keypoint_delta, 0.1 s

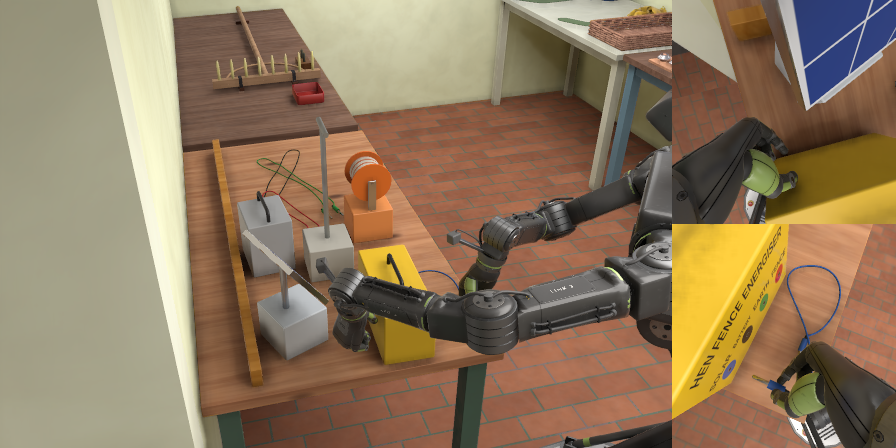R 269 1014 1193, -21 75 -63, -16 61 78, 2, tips 18 33 124, 16 55 126, 6 45 63, -10 43 55, -22 42 51. L 36 983 1134, 55 59 59, 60 -77 20, 17, tips 15 -25 125, 15 -68 126, 6 -44 75, -10 -40 66, -22 -39 59. Base. Camera 1891, -2 53 85, 100 3 0

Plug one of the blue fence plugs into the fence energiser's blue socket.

R497509496488498501492494494t500510497i501490497m500500500r500500500l500500500 L500500500503497501498503499t500500500i499500500m500500500l500500500 B500500500
